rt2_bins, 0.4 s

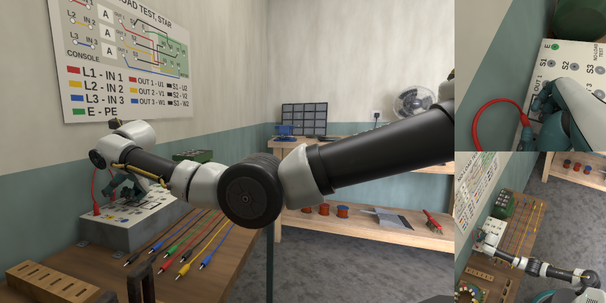R 779 -295 81, 62 31 -72, 1 -92 -38, 14, tips 17 27 107, 17 67 108, 6 44 74, -10 40 66, -21 39 60. Base. Camera 258 130 306, 39 -91 -17, -92 -39 -2

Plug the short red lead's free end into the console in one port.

0 134 131 128 128 127 127 218 128 128 128 128 128 128 128 128 128 128 128 128 128 128 128 128 128 128
